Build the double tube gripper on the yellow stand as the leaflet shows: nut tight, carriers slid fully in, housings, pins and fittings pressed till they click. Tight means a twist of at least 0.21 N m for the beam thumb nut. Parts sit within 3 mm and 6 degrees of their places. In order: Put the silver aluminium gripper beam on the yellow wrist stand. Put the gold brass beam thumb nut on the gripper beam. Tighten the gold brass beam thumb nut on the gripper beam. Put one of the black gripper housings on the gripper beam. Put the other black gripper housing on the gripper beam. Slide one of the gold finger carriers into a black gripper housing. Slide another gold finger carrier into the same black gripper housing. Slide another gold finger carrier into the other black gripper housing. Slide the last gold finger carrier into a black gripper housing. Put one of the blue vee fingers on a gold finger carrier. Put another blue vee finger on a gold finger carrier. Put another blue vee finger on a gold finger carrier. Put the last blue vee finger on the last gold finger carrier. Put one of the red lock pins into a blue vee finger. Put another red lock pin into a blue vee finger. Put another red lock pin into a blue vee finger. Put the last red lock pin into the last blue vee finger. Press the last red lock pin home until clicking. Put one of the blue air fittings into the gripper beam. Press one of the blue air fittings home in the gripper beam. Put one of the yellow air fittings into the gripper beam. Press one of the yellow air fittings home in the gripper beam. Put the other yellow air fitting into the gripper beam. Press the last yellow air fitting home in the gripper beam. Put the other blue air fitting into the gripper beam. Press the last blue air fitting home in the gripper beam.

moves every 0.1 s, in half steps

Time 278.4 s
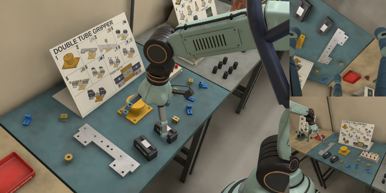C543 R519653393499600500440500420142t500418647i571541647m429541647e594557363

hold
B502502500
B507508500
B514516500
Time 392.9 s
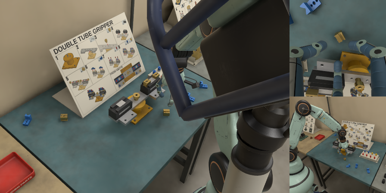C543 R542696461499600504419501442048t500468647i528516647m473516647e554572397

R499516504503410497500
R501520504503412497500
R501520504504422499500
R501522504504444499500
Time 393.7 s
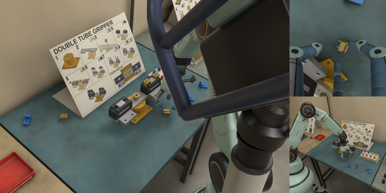C543 R542706463498600505483505402048t500468647i528516647m473516647e553577404

R500508500502500499500
hold
hold
R500516500
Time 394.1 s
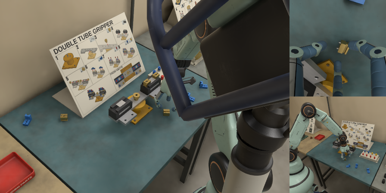C543 R542707463498600506483506402048t500468647i528516647m473516647e552578404

R502532499
R500536500498500501500
R500530500
R500518500
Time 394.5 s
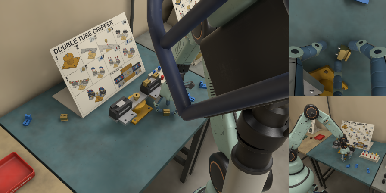C543 R543714463498600505483505402048t500468647i528516647m473516647e552581408

hold
hold
Rt500505500i495497500m505497500
hold
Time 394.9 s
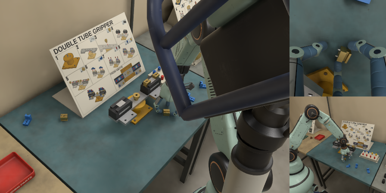C543 R543715463498600505483505402043t500470647i526515647m475515647e551582409

Rt500505500i495497500
Rt500505500i495497500m505497500
Rt500505500i495497500m505497500
Rt500505500i495497500m505497500
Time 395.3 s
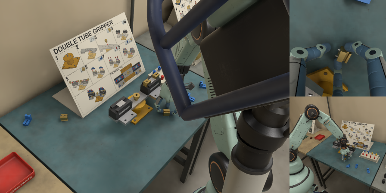C543 R543715463498600505483505402032t500476647i521512647m479512647e551582409

Rt500505500i498499499m502499500
Rt500505500i499500499m500500499
Rt500505500
Rt500505500
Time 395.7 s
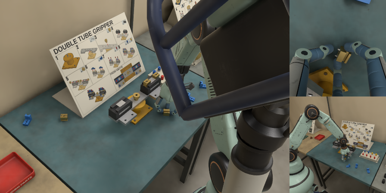C543 R543715463498600505483505402027t500483647i520511647m479511647e551582409

Rt500505500m501500500
Rt500505500
Rt500505500
Rt500505500
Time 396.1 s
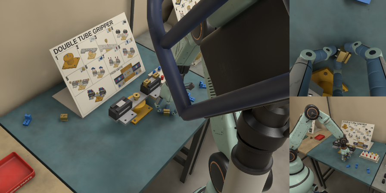C543 R543715463498600505483505402023t500489647i520511647m479511647e551582409

Rt500505500
Rt500505500
Rt500502499i498499499m502500499
Rt500502498i494497498m506497498
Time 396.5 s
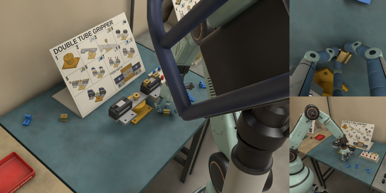C543 R543715463498600505483505402019t500493646i520511647m480511647e551582409

Rt500504497i490495496m510495496
hold
hold
hold
